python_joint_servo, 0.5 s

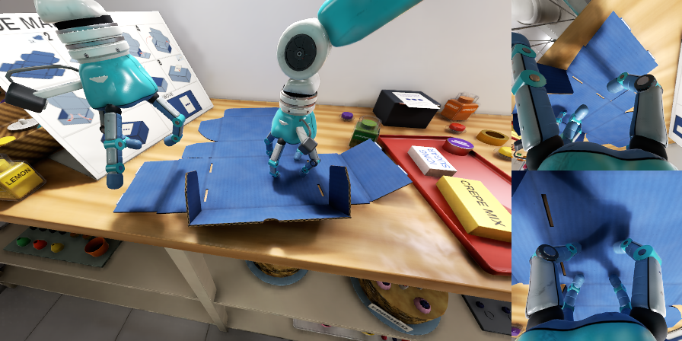R joints 91 21 -112 75 103 -52 18, 473 -70 15, 1 0 -100, 66 75 1, 62, tips 0 -38 123, 38 0 123, 0 38 123, -37 0 123. L joints 61 48 -63 109 78 -85 -22, 412 165 103, -1 -12 -99, 2 99 -12, 41, tips 0 27 112, 96 0 108, 0 -27 111, -96 0 108. Torso joints 530. Base. Head 0 41. Camera 158 0 273, 75 0 -66, 0 -100 0
right.servo_j([1.586, 0.369, -1.963, 1.316, 1.803, -0.909, 0.321])
right.gripper.move(0.062)
right.move_thumb(0.000, -0.038, 0.123)
right.move_index(0.038, 0.000, 0.123)
right.move_middle(0.000, 0.038, 0.123)
right.move_ring(-0.037, 0.000, 0.123)
left.servo_j([1.056, 0.843, -1.098, 1.904, 1.354, -1.485, -0.377])
left.gripper.move(0.041)
left.move_thumb(0.000, 0.027, 0.112)
left.move_index(0.096, 0.000, 0.108)
left.move_middle(0.000, -0.027, 0.111)
left.move_ring(-0.096, 0.000, 0.108)
torso.move(0.530)
base.move(0.000, 0.000, 0.000)
head.move(0.000, 0.719)

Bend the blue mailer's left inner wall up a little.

right.servo_j([1.558, 0.352, -1.970, 1.289, 1.801, -0.900, 0.303])
right.move_index(0.050, 0.000, 0.125)
right.move_ring(-0.048, 0.000, 0.125)
left.servo_j([0.871, 0.987, -1.107, 1.866, 1.304, -1.320, -0.613])
left.gripper.move(0.040)
left.move_index(0.097, 0.000, 0.108)
left.move_ring(-0.096, 0.000, 0.109)
